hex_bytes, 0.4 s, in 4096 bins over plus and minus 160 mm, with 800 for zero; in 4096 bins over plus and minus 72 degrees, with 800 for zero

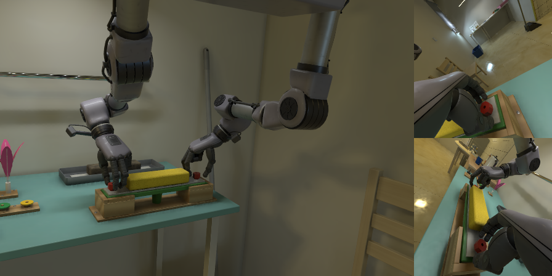R -7 340 1079, -8 100 5, -99 -7 -10, 36, tips 14 22 124, 23 72 125, 5 72 125, -12 42 61, -27 39 55. L -246 340 931, 9 100 -1, -71 7 70, 36, tips 16 -21 124, 23 -73 126, 5 -73 125, -11 -40 62, -27 -39 55. Base. Camera 431, 1 20 98, 100 -7 0

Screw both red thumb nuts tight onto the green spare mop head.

7F77FE7C5800800800A0D8008008008008008008008008008037EE8328047F381D7FB7FD79D7F97F878AA178008008007FA80C80080080F80080580082480380B81B800800800
